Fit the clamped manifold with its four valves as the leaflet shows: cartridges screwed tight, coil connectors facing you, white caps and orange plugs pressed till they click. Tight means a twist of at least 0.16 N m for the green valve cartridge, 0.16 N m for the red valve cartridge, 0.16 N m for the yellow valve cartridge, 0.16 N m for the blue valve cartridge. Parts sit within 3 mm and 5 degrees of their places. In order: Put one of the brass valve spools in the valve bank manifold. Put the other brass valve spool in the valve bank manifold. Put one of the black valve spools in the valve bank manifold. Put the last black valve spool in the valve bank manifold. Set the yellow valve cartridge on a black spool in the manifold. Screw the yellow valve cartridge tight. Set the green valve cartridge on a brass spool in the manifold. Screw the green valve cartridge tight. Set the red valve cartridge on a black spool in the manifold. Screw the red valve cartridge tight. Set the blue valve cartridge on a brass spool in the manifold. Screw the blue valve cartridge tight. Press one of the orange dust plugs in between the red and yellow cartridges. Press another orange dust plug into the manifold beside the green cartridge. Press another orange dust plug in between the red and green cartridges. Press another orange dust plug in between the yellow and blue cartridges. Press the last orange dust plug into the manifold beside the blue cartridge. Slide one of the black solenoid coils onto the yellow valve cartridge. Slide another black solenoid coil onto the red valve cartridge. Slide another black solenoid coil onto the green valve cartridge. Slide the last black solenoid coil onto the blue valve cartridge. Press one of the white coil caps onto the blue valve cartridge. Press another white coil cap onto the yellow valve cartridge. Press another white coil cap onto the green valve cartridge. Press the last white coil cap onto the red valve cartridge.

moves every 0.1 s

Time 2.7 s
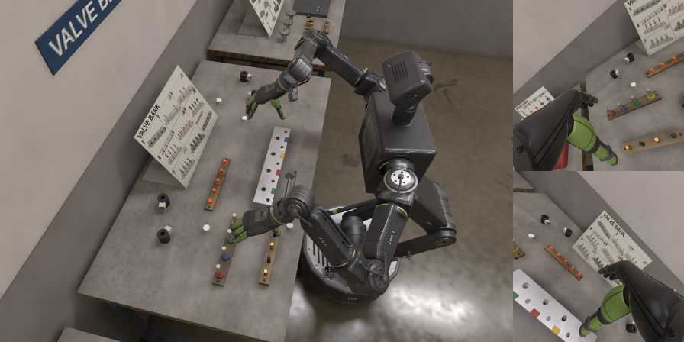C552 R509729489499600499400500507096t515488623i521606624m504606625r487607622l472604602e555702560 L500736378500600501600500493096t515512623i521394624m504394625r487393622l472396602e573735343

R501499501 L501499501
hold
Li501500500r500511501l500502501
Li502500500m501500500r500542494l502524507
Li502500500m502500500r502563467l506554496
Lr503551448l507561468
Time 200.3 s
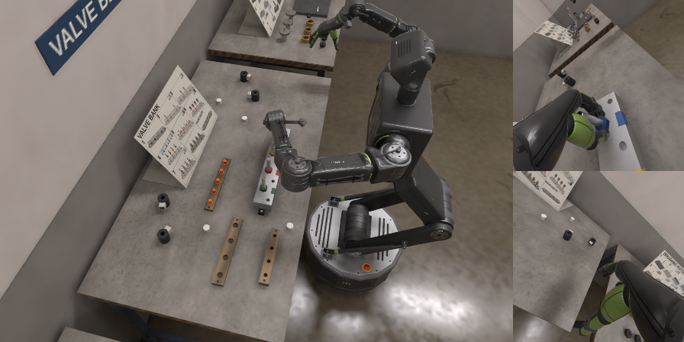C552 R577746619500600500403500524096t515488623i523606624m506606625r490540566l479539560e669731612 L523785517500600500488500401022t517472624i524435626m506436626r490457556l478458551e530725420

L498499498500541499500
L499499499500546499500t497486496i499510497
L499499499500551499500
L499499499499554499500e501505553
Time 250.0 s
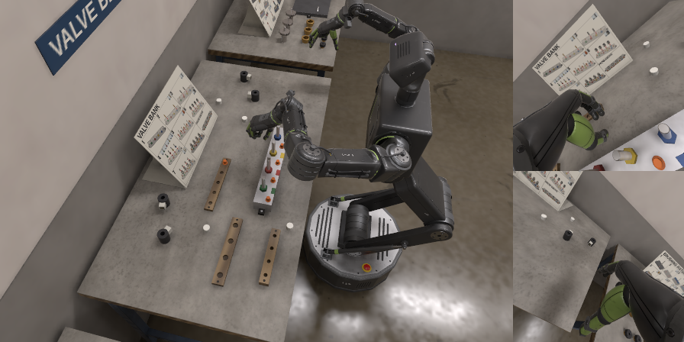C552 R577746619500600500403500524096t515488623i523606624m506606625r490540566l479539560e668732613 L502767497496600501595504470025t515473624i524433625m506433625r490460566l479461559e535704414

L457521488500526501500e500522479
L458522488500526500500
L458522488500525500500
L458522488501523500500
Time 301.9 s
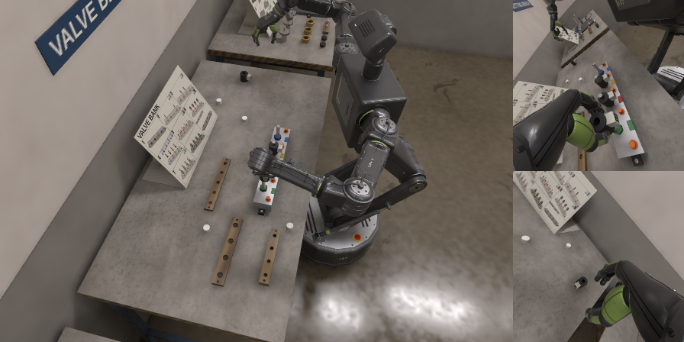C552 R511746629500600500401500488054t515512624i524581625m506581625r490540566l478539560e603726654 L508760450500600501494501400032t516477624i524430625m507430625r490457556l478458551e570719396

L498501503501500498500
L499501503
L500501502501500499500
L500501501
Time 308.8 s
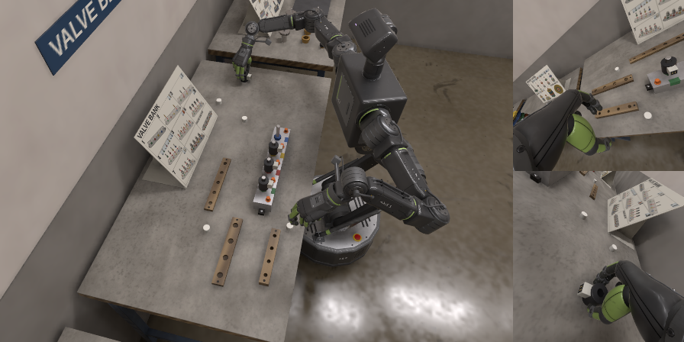C552 R486792628500600500449500414036t515520624i523571626m506571626r490540566l478539560e568732650 L538747395500600500599500512055t515488625i523419626m507418625r490460566l479460559e628736390

Rt500504500i500495500m500494500
Ri500498499m500498499
Rt501513497i499495498m500495497r500500498l501501498
Rt502522494i499491497m499491496r500500497
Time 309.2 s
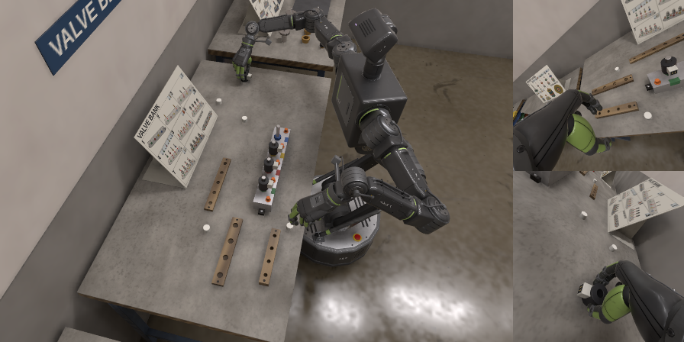C552 R486792628500600500449500414033t515521624i523570625m507570625r490540565l479539559e568732650 L538747395500600500599500512055t515488625i523419626m507418625r490460566l479460559e628736390

Rt502523494i499490498m499490496l501501497
Ri499488497m499489496r500500497
Rr500500497l501500498
R500497499l500500498
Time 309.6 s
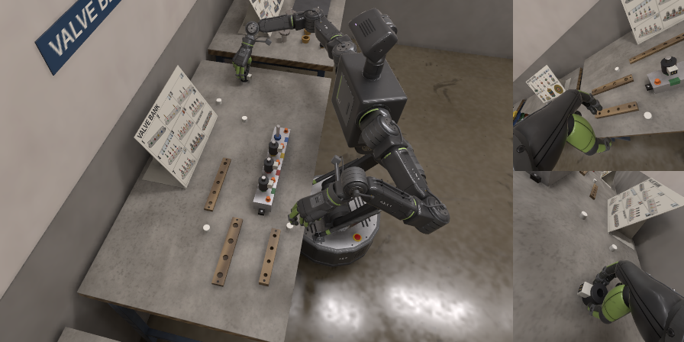C552 R486792628500600500449500414032t515522624i524570625m505569625r490540561l479540556e568732650 L538747395500600500599500512055t515488625i523419626m507418625r490460566l479460559e628736390

R501490495m500489497r500500497l500500498
R504481488
R509477472r500501497l500501498
R515478455500499500500
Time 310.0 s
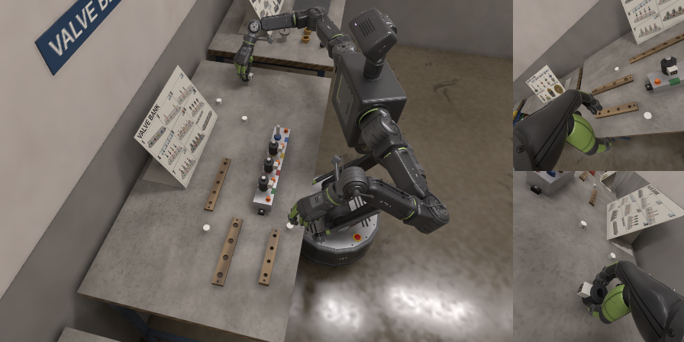C552 R488785620500600500449500414032t515522624i524570625m506569625r490541558l478541553e571731651 L538747395500600500599500512055t515488625i523419626m507418625r490460566l479460559e628736390

R518479446
R519481444500498500500t501522494r500501498l500501498
R518482444499498500500
R518482443499498499500
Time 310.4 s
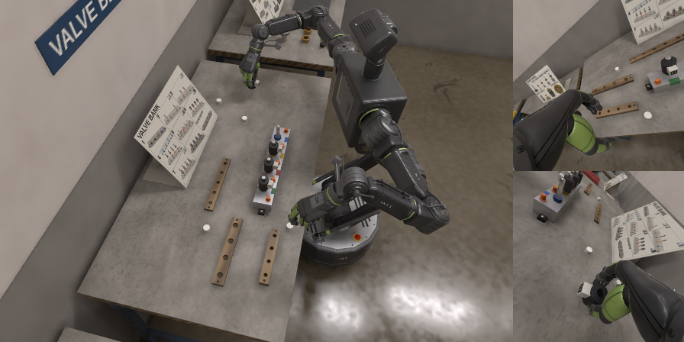C552 R497777595500600501452500412032t515522624i524570625m506569625r490542556l478542551e573730652 L538747395500600500599500512055t515488625i523419626m507418625r490460566l479460559e628736390

R518481443499498499500r500502499
R518482444499498500500
R519482444499498500500e477498492 Le500500499
R519482444499498499500
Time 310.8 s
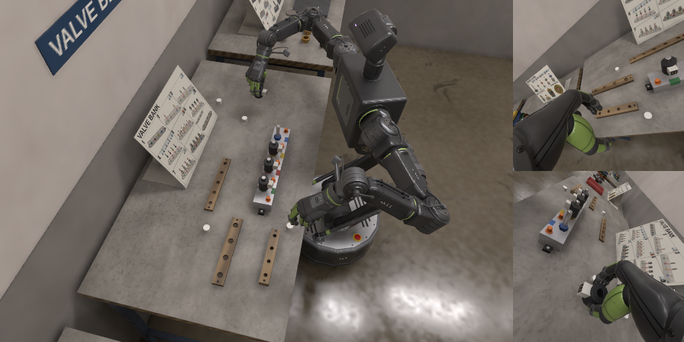C552 R505770571500600501454501411032t515522624i524570625m506569625r490543556l478542551e565730649 L538747395500600500599500512055t515488625i523419626m507418625r490460566l479460559e628736390

R519481444499498500500
R519482444499498500500
R519482444499498499500
R519483444499498499500
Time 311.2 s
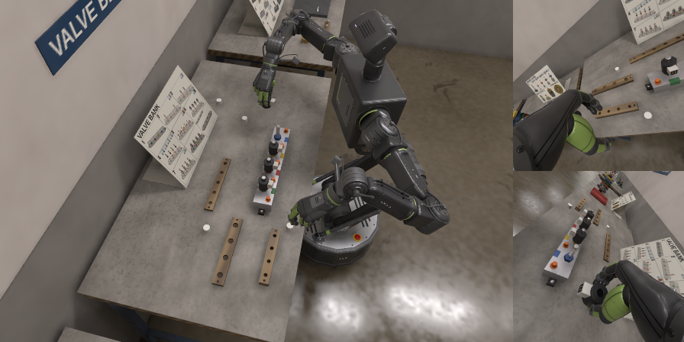C552 R513763546500600500457500410032t515522624i524570625m506569625r490543556l478542551e548728641 L538747395500600500599500512055t515488625i523419626m507418625r490460566l479460559e628736390

R519482445e456486463
R519483445500498500500e457483458
R518488448
R516494453499499499500
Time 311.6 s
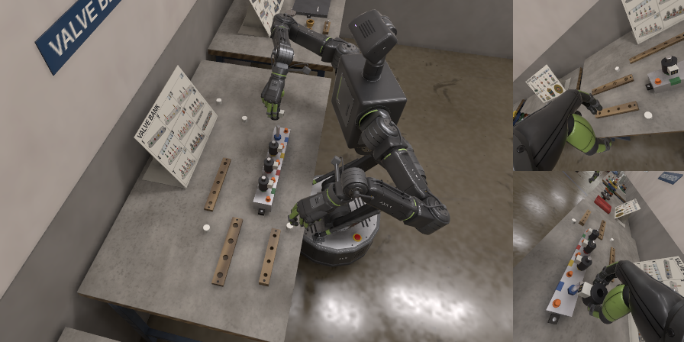C552 R520757523500600501459501409032t515522624i524570625m506569625r490543556l478542551e530722623 L538747394500600501599500512055t515488625i523419626m507418625r490460566l479460559e628736390

R512501467
R507506483
R504505495
hold
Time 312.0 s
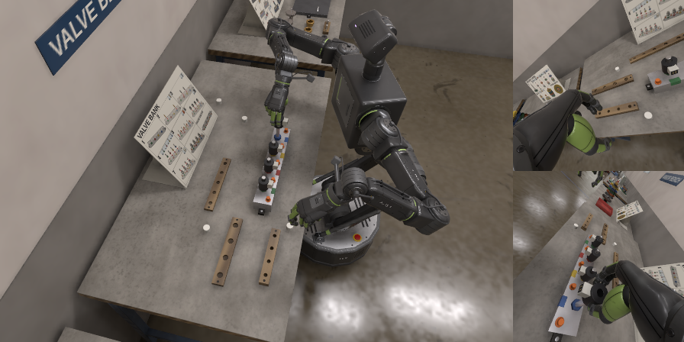C552 R523759515501600500459500409032t515522624i524570625m506569625r490543556l478542551e523722613 L538747395500600501599500512055t515488625i523419626m507418625r490460566l479460559e628735390

hold
R500499501
hold
hold
hold
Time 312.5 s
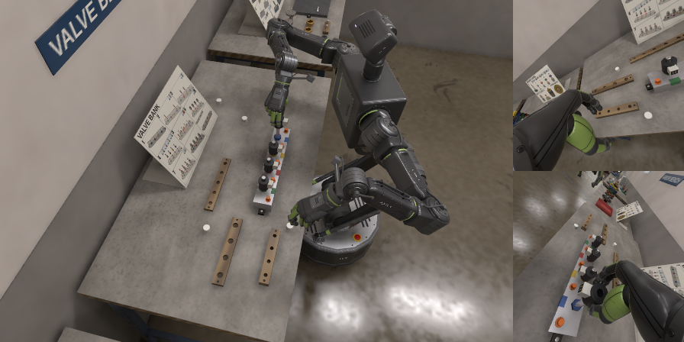C552 R523759515500600500459500409032t515522624i524570625m506569625r490543556l478542551e523722613 L538747394500600501599500512055t515488625i523419626m507418625r490460566l479460559e628736390

R500499502
hold
hold
hold
R501499502500499500500
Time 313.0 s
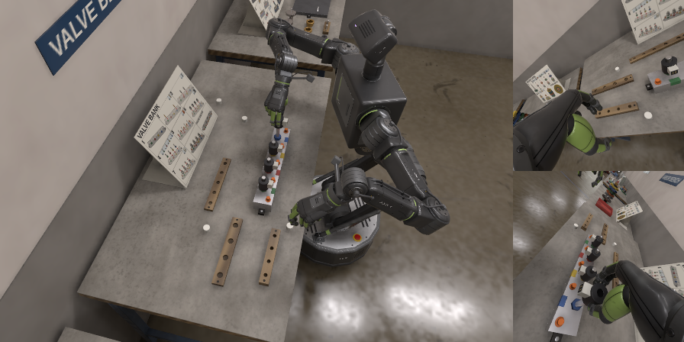C552 R523759515500600500459500409032t515522624i524570625m506569625r490543556l478542551e524722614 L538747394500600501599500512055t515488625i523419626m507418625r490460566l479460559e628736390

R501501504500498500500
R501502506499498500500
R501502506499498500500
R501501504
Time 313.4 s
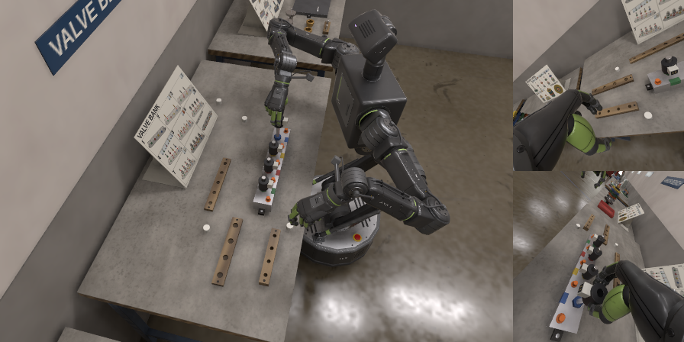C552 R523760517501600499462500407032t515522624i524570625m506569625r490543556l478542551e525723616 L538747395500600501599500512055t515488625i523419626m507418625r490460566l479460559e628736390

R501501502
R499502501
R498503500
R499503501
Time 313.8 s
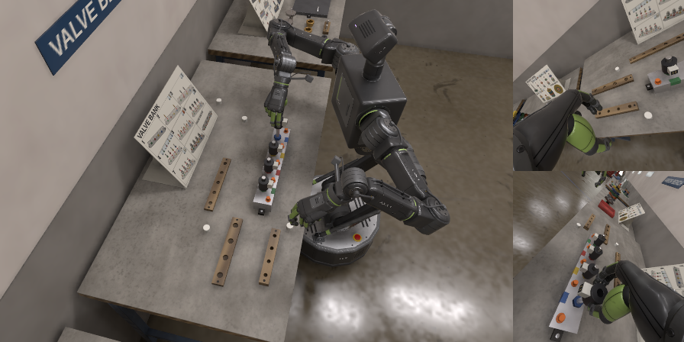C552 R523762517501600499462500407032t515522624i524570625m506569625r490543556l478542551e525724616 L538747394500600501599500512055t515488625i523419626m507418625r490460566l479460559e628736390

R501503501
hold
R501500501
hold
hold
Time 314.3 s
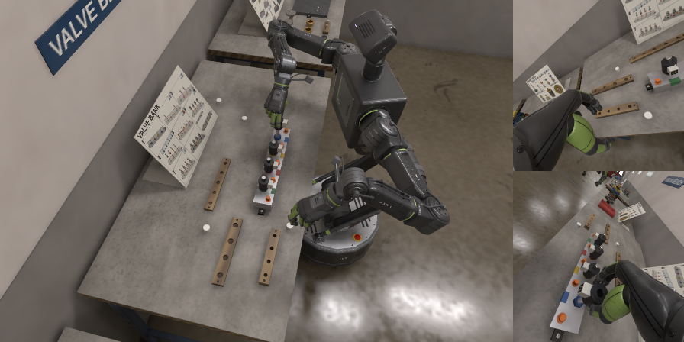C552 R523763517501600499462500407032t515522624i524570625m506569625r490543556l478542551e525725616 L538747394500600501599500512055t515488625i523419626m507418625r490460566l479460559e628736390

R501503501
R501509501
R500516502
R500521502
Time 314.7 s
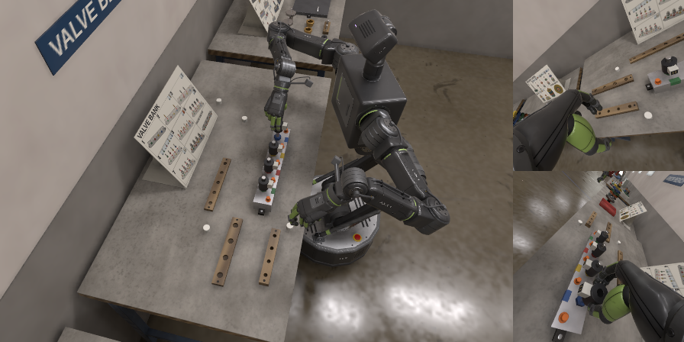C552 R523768517501600499462500407032t515522624i524570625m506569625r490543556l478542551e525728616 L538747394500600501599500512055t515488625i523419626m507418625r490460566l479460559e628736390

R501522501e500509501
R501520501
R500514501
R500509502
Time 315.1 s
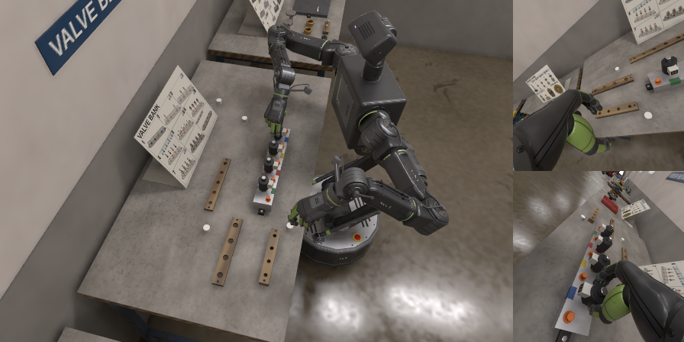C552 R523776517501600499462500407032t515522624i524570625m506569625r490543556l478542551e525732617 L538747394500600501599500512055t515488625i523419626m507418625r490460566l479460559e627736390

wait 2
Rt500516496i498491498m501492497
R500500501t500506499i499497499m500497499
Rt500499500i500501500m500501500
Rt500497500i501503500m499503500
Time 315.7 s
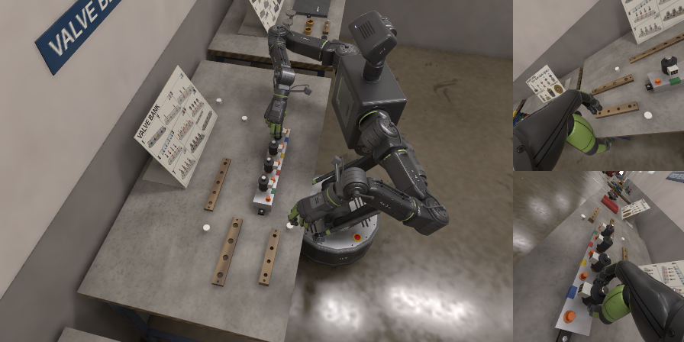C552 R523777517501600499462500407035t515521624i524571625m506571625r490543556l478542551e525732617 L538747395500600501599500512055t515488625i523419626m507418625r490460566l479460559e627736390

Rt500495500i501505500m500505500
R501498501t500490500i500511500m500512500r500498504l501498502
R501488501t500492500i500508500m500509500l501497503
R499476502t500496500m500505500r500498507l500498505
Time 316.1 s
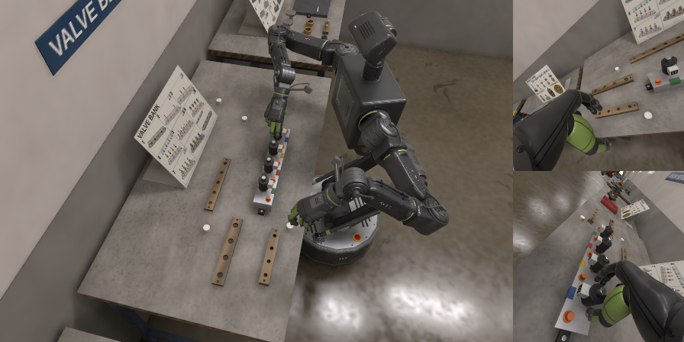C552 R523774517501600499462499407054t515512624i524581625m506581626r490541559l479539553e525731617 L538747395500600501599500512055t515488625i523419626m507418625r490460566l479460559e628736390

R492466509r500500504l500499504
R484464519r500500502
R474481531499500501500r500500502l501500502
R465503539499501501500
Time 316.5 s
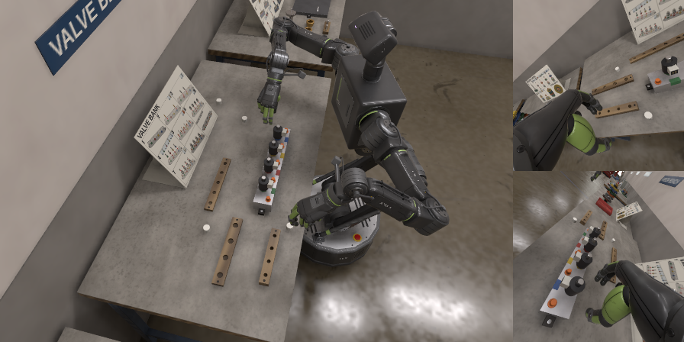C552 R514763527500600498462498408054t515512624i524581625m506581626r490541563l479539557e530726624 L538747394500600501599500512055t515488625i523419626m507418625r490460566l479460559e628736390

R462519542l500500502
R464527541500501501500r500500502
R465530540500502501500e521511520
R465529539r500499501l500500501
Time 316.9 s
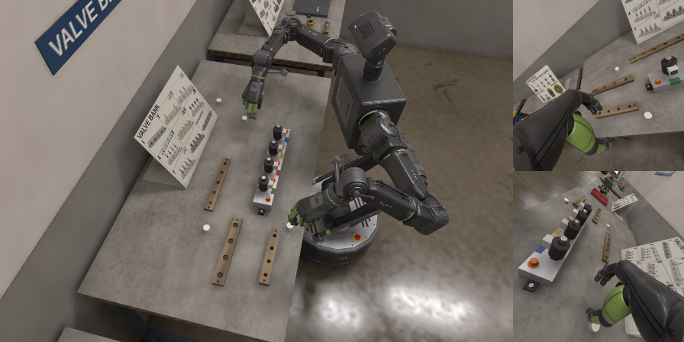C552 R498775544500600498460498408054t515512624i524581625m506581626r490541565l478539559e540733634 L538747395500600501599500512055t515488625i523419626m507418625r490460566l479460559e628736390

R467528537500501501500r500499501
R471527533 L500499501
R480522523500501501500
R490516512
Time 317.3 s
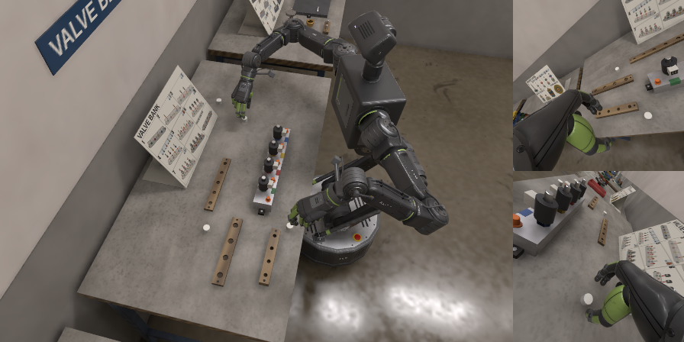C552 R488786556499600497459497409054t515512624i524581625m506581626r490540566l478539560e544737638 L538747395500600500599500512055t515488625i523419626m507418625r490460566l479460559e628736390

R497508505
hold
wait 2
R500500500
hold
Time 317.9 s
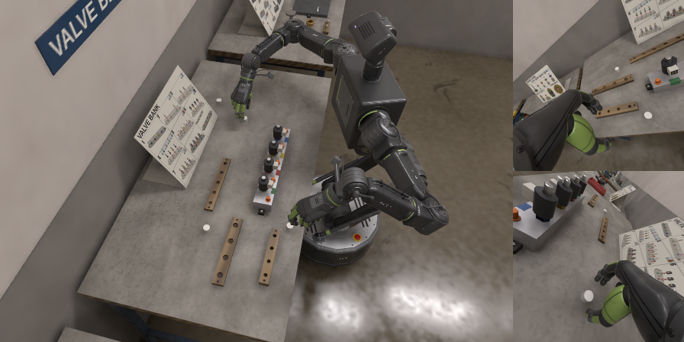C552 R487787556499600498459497409054t515512624i524581625m506581626r490540566l478539560e545738638 L538747395500600501599500512055t515488625i523419626m507418625r490460566l479460559e627736390

R500500499
hold
hold
hold
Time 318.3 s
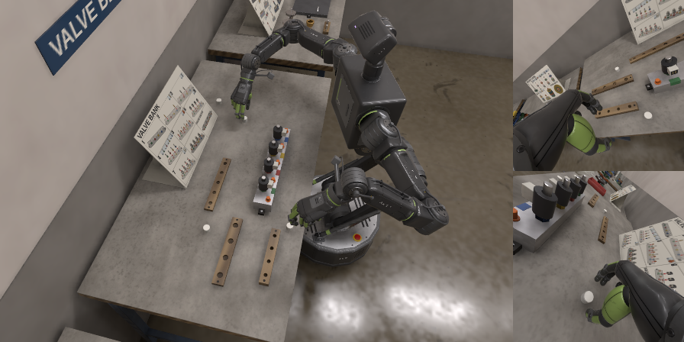C552 R487787556499600498459497409054t515512624i524581625m506581626r490540566l478539560e544738637 L538747395500600501599500512055t515488625i523419626m507418625r490460566l479460559e627736390

R501504501t500506500i500495500m501495499
R501509501m501495499
R500515500i500495500m500495500
R500518500t501505500i499498500m500498500r500500499
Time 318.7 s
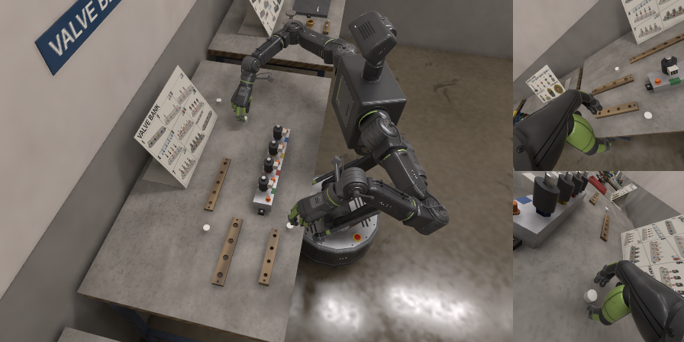C552 R487792556499600498459497409043t515518624i524576625m506576625r490540566l478539560e544739637 L538747395500600500599500512055t515488625i523419626m507418625r490460566l479460559e627736390

R500514501t500501500i500499500r499500500
R501507501t501507499i499496499m500497499r500500499l501500499
R501502500t500499500i500500501m500500501r500500501l501500500
Ri500501501m500500501
hold
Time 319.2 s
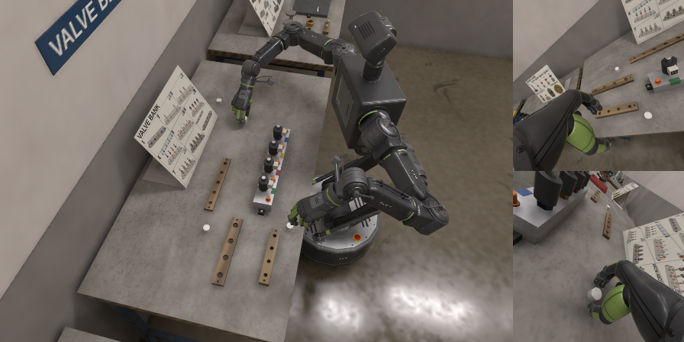C552 R487795556499600498459497409041t515520624i523575626m506575626r490540566l479539559e544741637 L538747395500600501599500512055t515488625i523419626m507418625r490460566l479460559e628736390

hold
R500499501
Rt500504501i500493500m500494500
R500501501
R500502501499500500500t500505500i500493499m500494499
Rt500506500i500493500m500494500
